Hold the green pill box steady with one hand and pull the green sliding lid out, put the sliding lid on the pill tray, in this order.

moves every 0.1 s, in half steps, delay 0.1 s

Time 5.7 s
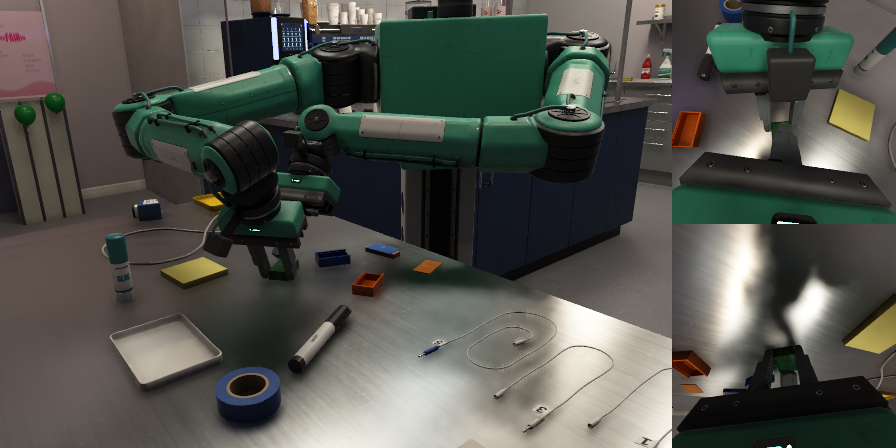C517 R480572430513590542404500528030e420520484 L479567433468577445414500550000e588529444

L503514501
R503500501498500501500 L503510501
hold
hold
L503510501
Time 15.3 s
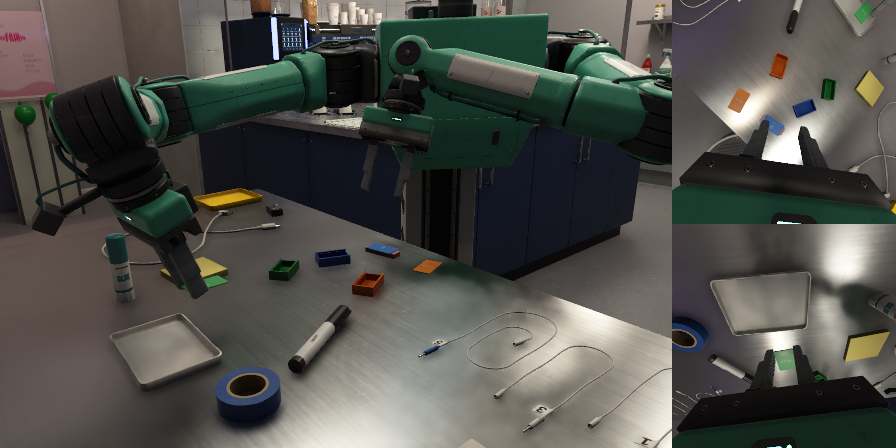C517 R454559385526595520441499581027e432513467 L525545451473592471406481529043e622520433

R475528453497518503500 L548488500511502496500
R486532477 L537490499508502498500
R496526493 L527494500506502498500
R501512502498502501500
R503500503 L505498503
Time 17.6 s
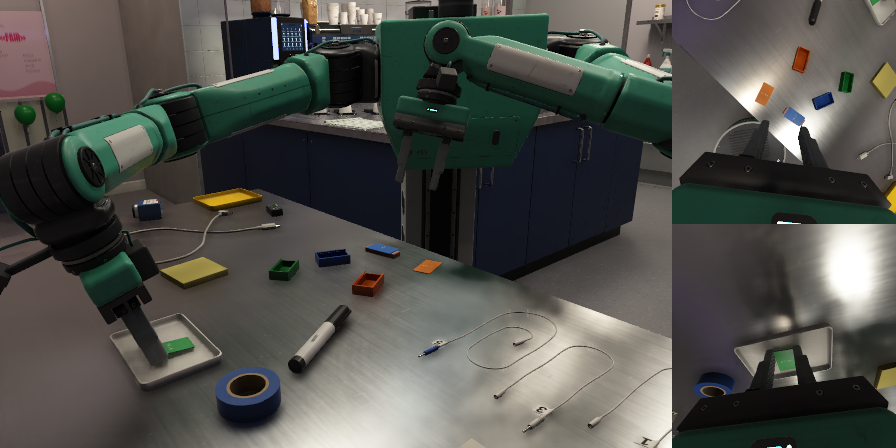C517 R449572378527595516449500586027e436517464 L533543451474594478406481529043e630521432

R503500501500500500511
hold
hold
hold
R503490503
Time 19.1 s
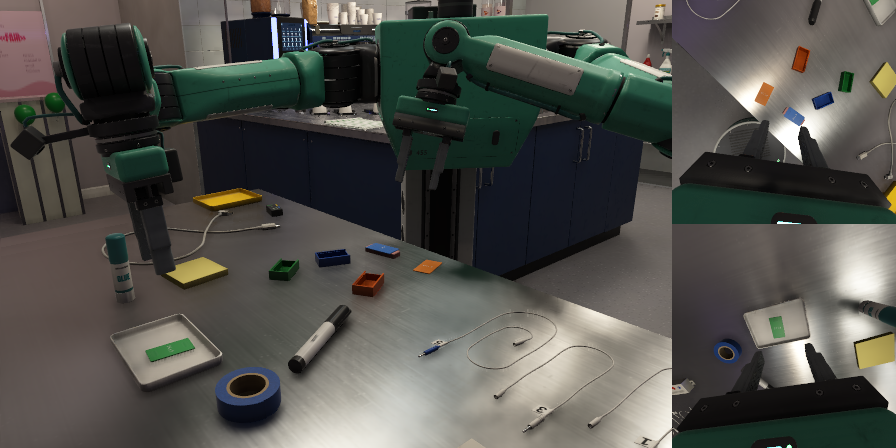C517 R452546386509599493450511586060e422508479 L533543451474594478406481529043e630521432

hold
hold
hold
hold
hold
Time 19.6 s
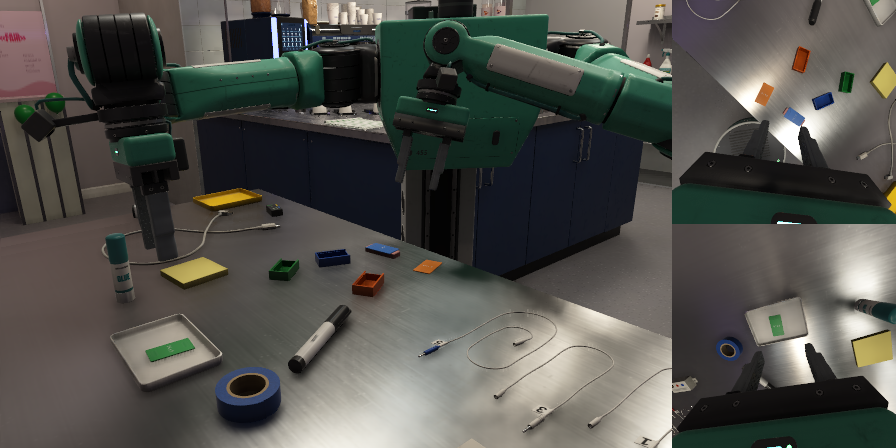C517 R452545387508599492451511586060e421507480 L533543451474594478406481529043e630521432

hold
hold
hold
hold
hold
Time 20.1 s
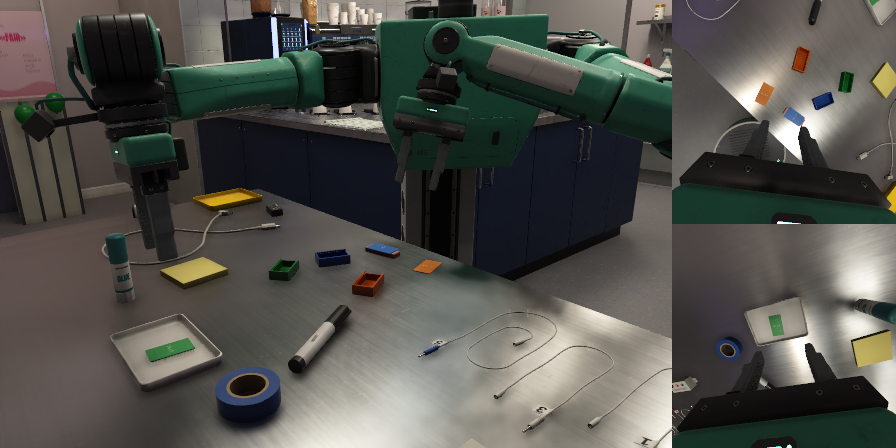C517 R452545387508599492451511586060e421508480 L533543451474594478406481529043e630521432

hold
hold
hold
hold
hold
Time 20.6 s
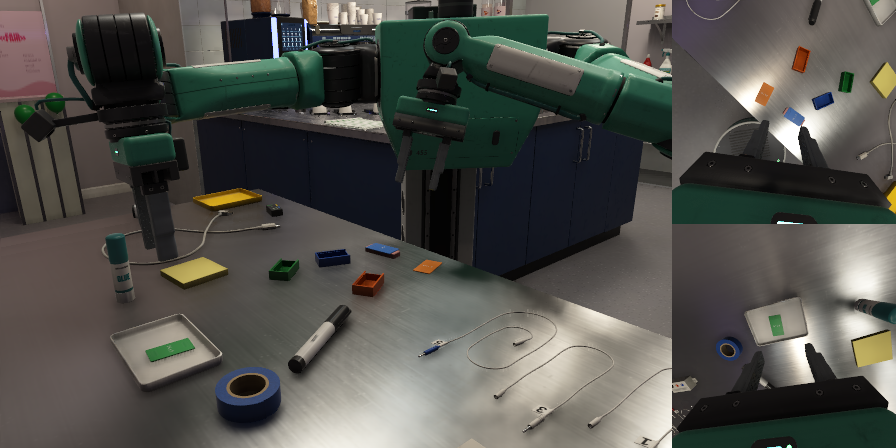C517 R452545387508599492451511586060e421508480 L533543451474594478406481529043e630521432

done
